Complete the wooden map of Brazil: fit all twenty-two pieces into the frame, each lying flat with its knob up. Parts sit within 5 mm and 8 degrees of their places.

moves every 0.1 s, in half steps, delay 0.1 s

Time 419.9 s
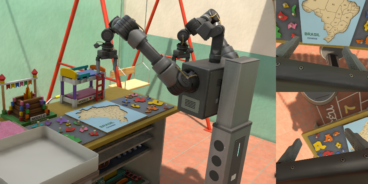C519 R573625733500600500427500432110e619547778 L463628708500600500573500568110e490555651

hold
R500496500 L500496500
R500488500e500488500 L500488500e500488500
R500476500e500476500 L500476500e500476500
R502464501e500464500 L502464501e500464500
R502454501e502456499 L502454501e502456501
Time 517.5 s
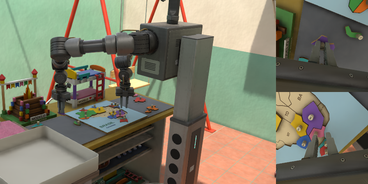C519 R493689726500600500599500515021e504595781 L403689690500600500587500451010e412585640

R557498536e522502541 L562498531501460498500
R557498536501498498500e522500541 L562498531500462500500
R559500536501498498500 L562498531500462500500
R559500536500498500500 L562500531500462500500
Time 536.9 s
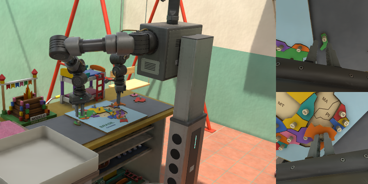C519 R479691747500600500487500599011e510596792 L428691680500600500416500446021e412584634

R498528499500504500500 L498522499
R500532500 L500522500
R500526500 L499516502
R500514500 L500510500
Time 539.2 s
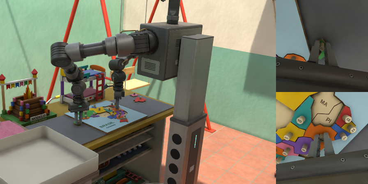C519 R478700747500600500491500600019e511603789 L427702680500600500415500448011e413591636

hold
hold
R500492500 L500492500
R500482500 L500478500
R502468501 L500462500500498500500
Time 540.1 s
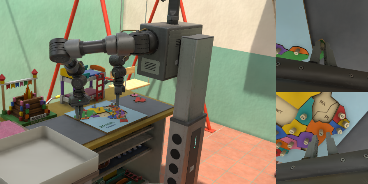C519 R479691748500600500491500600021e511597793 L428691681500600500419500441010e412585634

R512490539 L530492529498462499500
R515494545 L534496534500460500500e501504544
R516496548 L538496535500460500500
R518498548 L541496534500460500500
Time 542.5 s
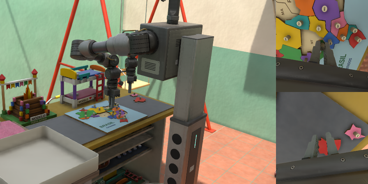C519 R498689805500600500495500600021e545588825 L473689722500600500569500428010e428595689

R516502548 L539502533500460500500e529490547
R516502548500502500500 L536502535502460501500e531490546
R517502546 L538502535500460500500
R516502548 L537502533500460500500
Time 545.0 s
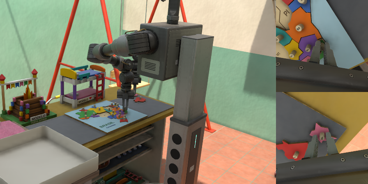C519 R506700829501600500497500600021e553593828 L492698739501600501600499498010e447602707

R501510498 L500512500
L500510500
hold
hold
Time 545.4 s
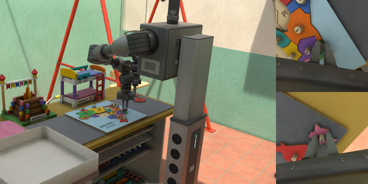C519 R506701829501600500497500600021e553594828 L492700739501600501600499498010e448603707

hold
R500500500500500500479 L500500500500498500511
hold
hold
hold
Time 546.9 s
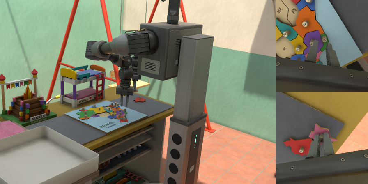C519 R505691826500600500509500600011e555588829 L489691736500600501600500498021e441596704

R463494438500542500500 L420494429500504500500
R462496434501540498500 L415496423
R462496432501540498500e456510478 L416496426500502500500
R462496434500540500500e458506478 L418496426500502500500
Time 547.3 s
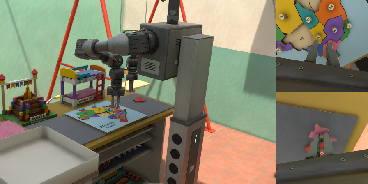C519 R497689814501600500537500593011e547590826 L473690722500600501600500496021e427593687

R465496437500542500500 L418496426500504500500
R465498437500542500500 L418498426
R464498434500542500500 L418498426500502500500e459478398
R462498434500540500500 L416498426498502499500
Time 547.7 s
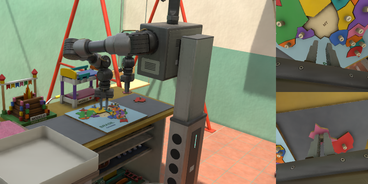C519 R490689801501600500562500578011e538593820 L456689707500600501600500494021e417590666

R462498434500540500500 L416498426499504502500
R461498436500542500500 L418498426
R463498436500542500500e450502462 L418498426500502500500
R463500436500542500500e449496459 L418500426500502500500
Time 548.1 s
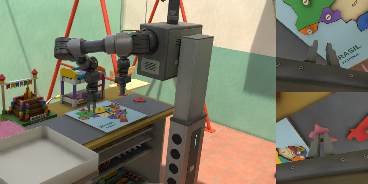C519 R482688788501600500582500557011e529595813 L440688692500600501600500492021e412586645

R464500434500540500500e453502458 L416502426500504500500
R462500434500542500500e456508455 L418502426
R464502434500542500500e453500452 L416500426
R463502436500542500500e453498450 L416500426499502502500
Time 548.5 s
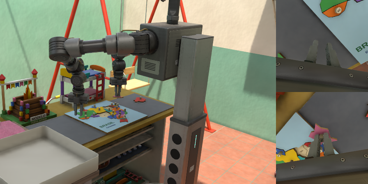C519 R475689775501600500595499531011e519596804 L423689677500600501599500490021e413582626

R463502436500540500500e456506447 L418502426499504502500
R463502436500540500500e461510446 L418504428
R463504436499542502500e457500443 L418504428500502500500
R463504436499542502500e460500442 L418504426500502500500
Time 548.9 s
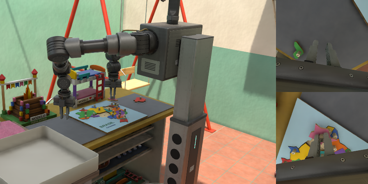C519 R467689762501600499600499503011e511596793 L406689662500600501599500488021e415580614

R467504444500540500500 L428502435500504500500e512504464
R475504456500536500500 L445504450
R484508473500528500500 L467508468
R493516488500516500500 L481516485
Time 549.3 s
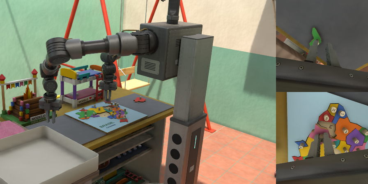C519 R461690751500600499597500476011e506598783 L393690650501600501599500486021e417581609

R499524498 L493520496
R500532500499502502500 L500522500
R500530500 L500518500499500502500
R500518500 L500514500
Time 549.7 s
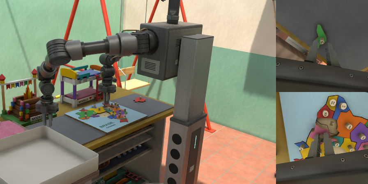C519 R461696750500600499596500471011e506602781 L391694649500600501599500486021e417584610

R500508500
L501502502
hold
hold
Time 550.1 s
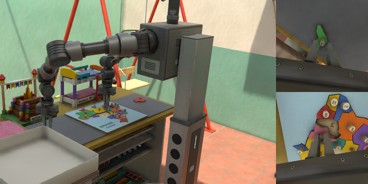C519 R460697750500600499596500471011e506602781 L391696649500600501599500486021e416584611

hold
R500502500 L500502500
R502504501 L501508498
R502510501 L500518500
R499514502 L500524500
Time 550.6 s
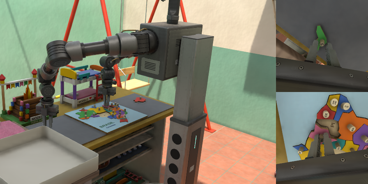C519 R461698750500600499596500471011e506603781 L391697649500600501599500486021e416586611

R500514500 L500524500
R500510500 L500518500
L502510501
hold
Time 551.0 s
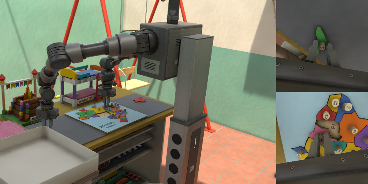C519 R460700750500600499596500471011e506604780 L391701649500600501599500486021e416588613

hold
R500500500501500498500
hold
hold
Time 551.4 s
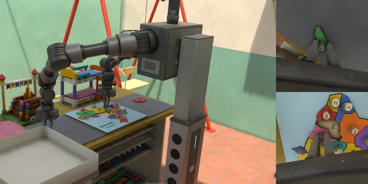C519 R460700750500600500596500471011e506604779 L391701649500600501599500486021e416588613

hold
R502500501500500500510 L500500500500500500479
R500500500
hold
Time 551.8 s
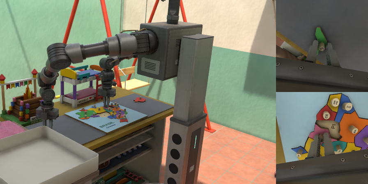C519 R460700750500600500596500471021e506604779 L391702649500600501599500486012e416588613

hold
hold
hold
R500494500 L500492500
R500482500 L500478500
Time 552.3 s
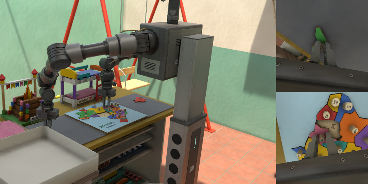C519 R460700750500600500596499471021e506604779 L391701649500600501599500486010e416588612

R501468502 L501462502
R503456503 L503450503
R509456506 L511452513500498500500
R517468515 L523466529500494500500
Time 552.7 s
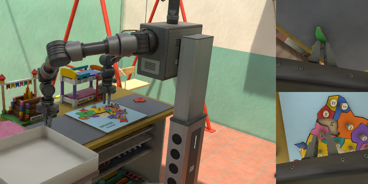C519 R461692751500600500596500471021e506600783 L392693650499600501599501486011e417583609

R528482528e517480544 L540480552498490499500e492490523
R541492540e523474554 L556490575498488499500e487498542
R549494550e533478563 L567494588500488500500e487504557
R553494551e541488563 L573496592501490498500
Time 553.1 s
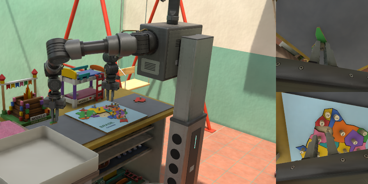C519 R468690758500600500596500471021e511596793 L402690663499600500600501494011e415583616

R553496549500502500500e544494559 L571494591501490498500
R551496549 L571494591500490500500
R551496551 L571496591500488500500
R553498551 L571498591500488500500
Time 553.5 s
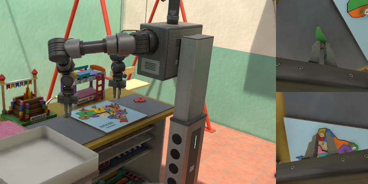C519 R479689768500600500596500470021e520594805 L416689682499600500600501501011e412585631

R553498549 L570498593501488498500
R551498549 L570498593501490498500e505510599
R551498549 L571498591500490500500
R551500549500502500500 L569498591500490500500
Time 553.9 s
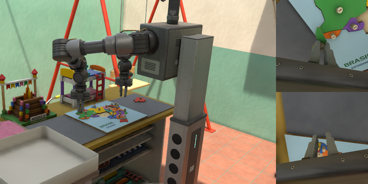C519 R489688778500600500596500471021e530594815 L430689701500600500600500509011e413588651

R551500549 L571500591500488500500
R551502549 L571500591502488501500
R551502549e555488535 L571502589500488500500e537514601
R553502549 L569502591500490500500e543510603
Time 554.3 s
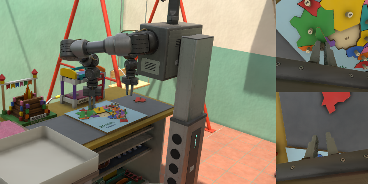C519 R499689788500600500595500470021e542593822 L445689719500600500598500518011e419592672

R551502549 L569502591500490500500
R551504551500502500500 L571502591502488501500
R551504551 L571502591502488501500
R553504549 L571504591500490500500
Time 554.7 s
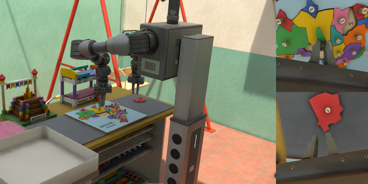C519 R510689799500600500595500469021e554591828 L459689738500600500597500525011e430595691

R546504543 L561504581500490500500
R535504532 L547504562500490500500e552502560
R521508520 L529508537502492501500
R510516509 L514516518
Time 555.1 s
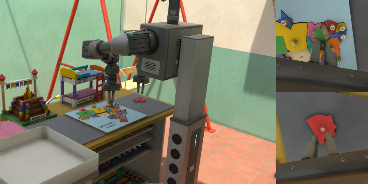C519 R517691806500600500595500469021e563591831 L469690751500600500595500532011e441596704

R503520503 L505526505
R500522500 L499532502
R500518500 L500528500
R500514500 L500518500
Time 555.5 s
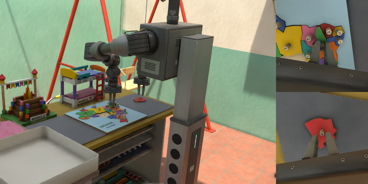C519 R518695806500600500595500469021e564593831 L469696752500600500595500532011e443600704

R500508500 L500510500
hold
hold
hold
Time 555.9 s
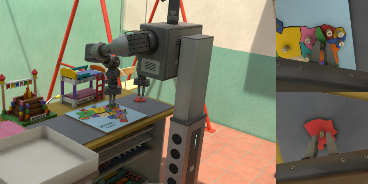C519 R518696806500600500595500469021e564594831 L469697752500600501595500532011e443601704

R500502500 L501500498
R500508500 L501504498
R500518500 L501510498
R500526500 L500514500
R501524498 L500512500
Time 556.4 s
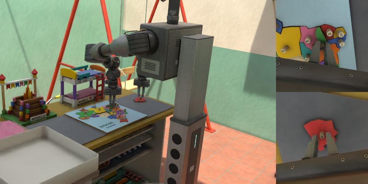C519 R518698806500600500595500469021e563596830 L470699752500600501595500532011e444602704

R501518498 L500510500
R500508500
hold
hold
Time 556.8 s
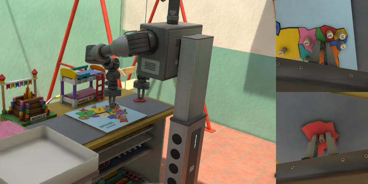C519 R518701806500600500595500469021e563598830 L469700752500600501595500532011e444603704

hold
R500500500500500500479 L501500498500498500510
hold
L500500500
hold
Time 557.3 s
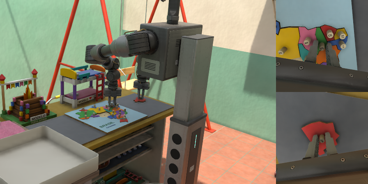C519 R518701806500600500595500469011e563598830 L469700752500600501594500533021e444603704

hold
hold
R500492500 L500492500
R500478500 L500480500
R501462498500502500500 L499468498
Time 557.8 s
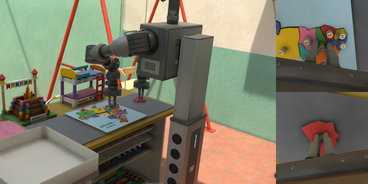C519 R518700807500600500595500469010e563597830 L469699752500600501594500533021e444602704

R499450496 L499458496
R492452485500506500500 L491456487
R479466472500510500500 L478464473
R464482449501516498500 L462474455e456476461
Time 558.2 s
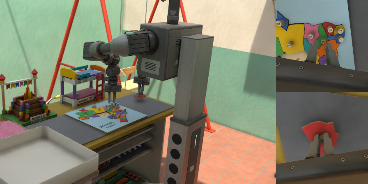C519 R516691804499600500594501465010e562593831 L468691749499600501594500533021e439597702

R450490424501518498500 L445482434498500499500e443476441
R439492409500518500500 L435486418
R438494407500518500500 L432488415
R438494405498518499500e402502449 L433486416
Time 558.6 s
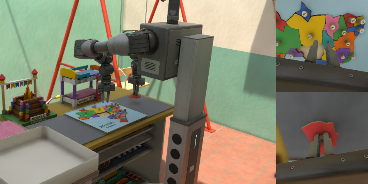C519 R505689787500600500589500453010e546595824 L456687735500600500594500533021e427593688

R438496405498518499500e399492444 L435486416
R439496409500518500500e407498438 L435486418
R438496407500520500500e410494433 L433486418
R438496407500520500500e411490424 L433486416
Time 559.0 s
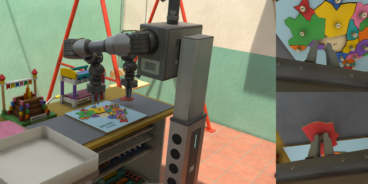C519 R493689768500600499582499442010e527594811 L442685718500600500594500533021e418590669

R438498407499518502500e419494423 L433486416
R440500407499518502500 L433486418
R440500407500518500500 L433486418
R440502407500518500500e436500408 L435488416e487476408
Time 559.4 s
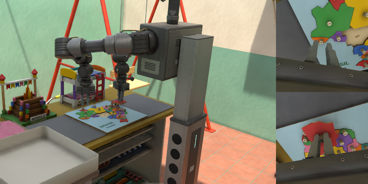C519 R480689750500600499573500432010e512595795 L429682701500600500594500533021e413586649

R438502407500518500500e439492403 L435486416
R438502407499520502500e446494401 L433486418
R440504407499520502500 L433486416
R447504420499518502500 L443488427
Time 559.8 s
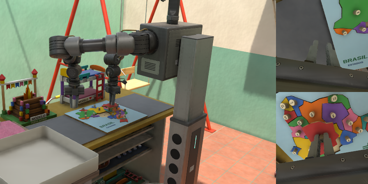C519 R468689731500600499563500423010e501594775 L415679684500600500594500533021e412581631

R459504437500516500500 L457490445
R473508462500512500500 L474494466
R488516482 L485496486
R495526495499502502500 L495498497
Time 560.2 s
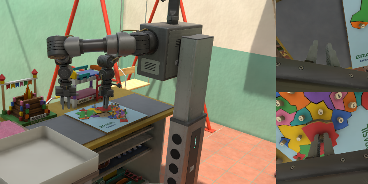C519 R461691721500600500556500417010e498597763 L409678676500600500594500533021e413580623

R498532499
R500528500
R502518501
R500508500
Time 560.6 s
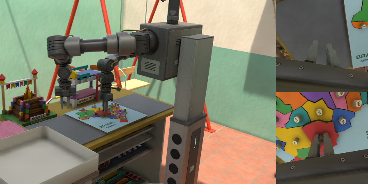C519 R461697721500600499556500417010e498600761 L409678676500600500594500533021e413580622

hold
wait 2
R502500501
hold
R502504501
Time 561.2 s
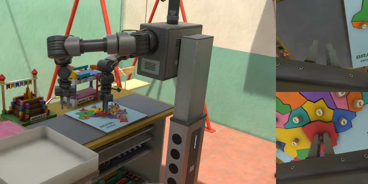C519 R461697721499600499556500417010e498601761 L409678676500600500594500533021e413580623

R501506502
R502510501
R500512500
R500510500
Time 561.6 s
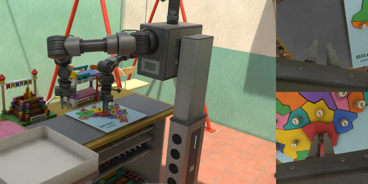C519 R461699721500600499556500417010e499602761 L409678676500600500594500533021e413580623

R500508500
hold
hold
hold
R499500502500502500511
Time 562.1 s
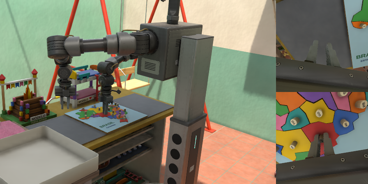C519 R461700721499600500556500417010e499603760 L409678676500600500594500533021e413580623

R500500500
hold
hold
R500498500
R500488500
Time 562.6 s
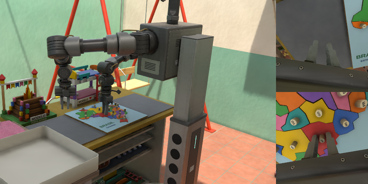C519 R461700721500600500556500417021e499603760 L409678676500600500594500533021e413580623

R502474501
R503460503
R504454507
R516458519
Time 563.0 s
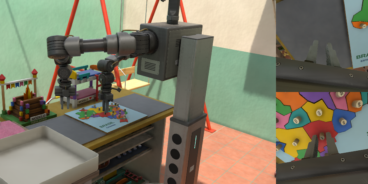C519 R462695721499600500556500417021e498599763 L409678676500600500594500533021e413580623

R529466537
R547472558
R558474576e527468592
R567476582e534464596
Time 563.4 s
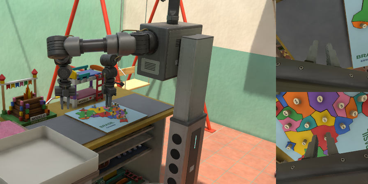C519 R468688730499600500556500417021e502594778 L409678676500600500594500533021e413580622

R568476585e541468594
R568476585e549472594
R568476585e550462586
R568476585501498498500e551452580
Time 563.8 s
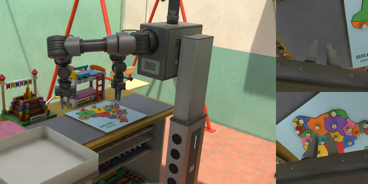C519 R482683747499600500556500417021e511587797 L409678676500600500594500533021e413580623

R566476580e555462573
R553480564e552476561
R538488545e539486541
R520494526e521488522
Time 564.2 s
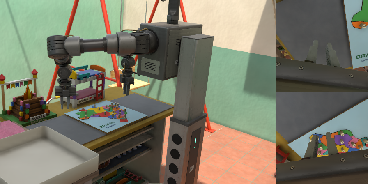C519 R494678762499600500556500417021e521581810 L409678676500600500594500533021e413580623

R509496513
hold
hold
hold
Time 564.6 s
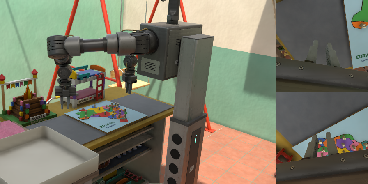C519 R496678764500600500556500417021e522580811 L409678676500600500594500533021e413580623

hold
hold
hold
hold
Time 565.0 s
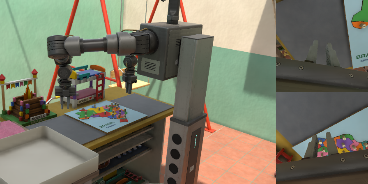C519 R496678764500600500556500417021e522580811 L409678676500600500594500533021e413580623

hold
hold
hold
hold
